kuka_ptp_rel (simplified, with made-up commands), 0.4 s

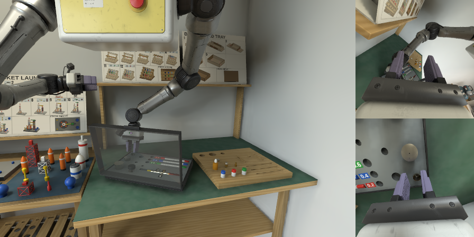R joints 53 -4 -123 74 68 -53 -76, 280 89 65, -17 3 -99, 18 98 0, 27. L joints -37 18 23 131 114 -67 -50, 255 250 391, 47 -88 0, -76 -41 50, 47. Torso joints 767. Base. Camera -562 -199 422, 97 7 -22, 7 -100 2

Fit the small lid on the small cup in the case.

R: PTP_REL {A1 7.40, A2 14.34, A3 -0.55, A4 22.49, A5 -8.32, A6 -3.41, A7 17.85}
R: GRIP(35.0)
L: PTP_REL {A1 -0.06, A2 0.07, A3 0.13, A4 0.17, A5 0.05, A6 0.03, A7 0.17}
SET_torso({t1 -1.1})
